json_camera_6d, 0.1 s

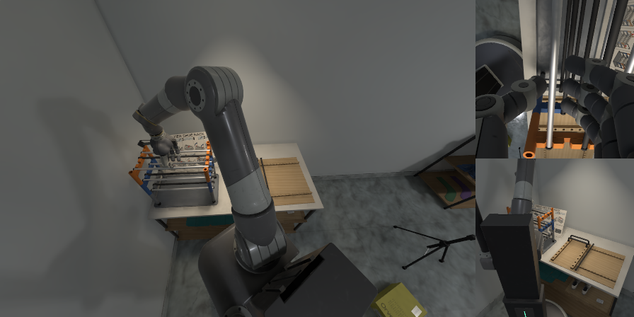R -344 15 824, 0 63 77, -6 -77 63, 19, tips 0 -22 176, 30 20 178, 0 20 178, -30 20 178. Base. Head -35 50. Camera 1060, 0 -64 -77
{"arm": {"position": [-0.344, 0.015, 0.824], "rotation": [-0.998, 0.043, -0.039, -0.058, -0.773, 0.632], "gripper": 0.019, "thumb": [0.000, -0.022, 0.176], "index": [0.030, 0.020, 0.178], "middle": [0.000, 0.020, 0.178], "ring": [-0.030, 0.020, 0.178]}, "base": [0.000, 0.000, 0.000], "head": [-0.608, 0.878]}

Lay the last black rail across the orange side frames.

{"arm": {"position": [-0.309, -0.006, 0.813], "rotation": [-0.992, 0.098, -0.083, -0.129, -0.774, 0.620], "gripper": 0.014, "thumb": [0.000, -0.020, 0.175], "index": [0.030, 0.019, 0.178], "middle": [0.000, 0.018, 0.178], "ring": [-0.030, 0.019, 0.178]}, "base": [0.000, 0.000, 0.000], "head": [-0.608, 0.878]}
